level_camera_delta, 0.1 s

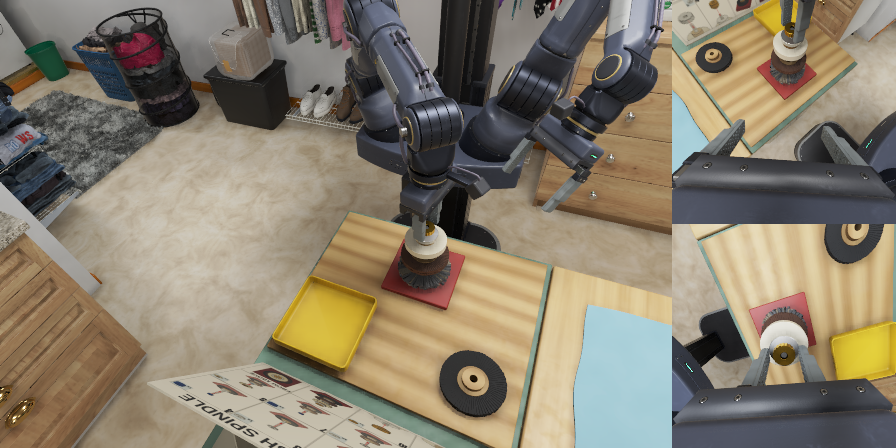R 98 584 510, 0 100 1, -62 1 -78, 41. L 299 567 576, -54 82 -18, -32 0 95, 110. Base. Camera 752, -9 74 67, 99 12 0

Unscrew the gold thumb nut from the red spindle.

R500500501499516500483 L500500500 B500500500
